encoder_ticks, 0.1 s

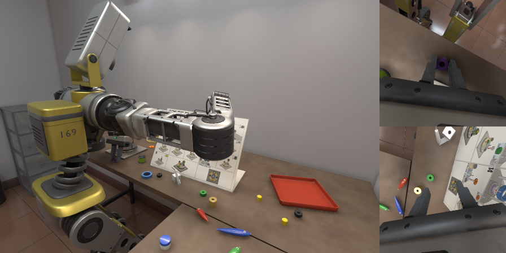R joints 115 91 -107 123 -76 97 -91, 298 -357 147, -10 14 -98, 83 56 0, 54. L joints 92 43 -119 139 -91 63 -70, 186 118 19, -33 -11 -94, -32 95 0, 25. Torso joints 362. Base. Camera -273 -723 453, 75 60 -28, 63 -78 1
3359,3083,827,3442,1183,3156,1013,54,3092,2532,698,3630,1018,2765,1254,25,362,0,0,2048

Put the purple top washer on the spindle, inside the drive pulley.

3359,3083,827,3442,1183,3156,1013,54,3133,2563,729,3639,1085,2794,1225,0,362,0,0,2048
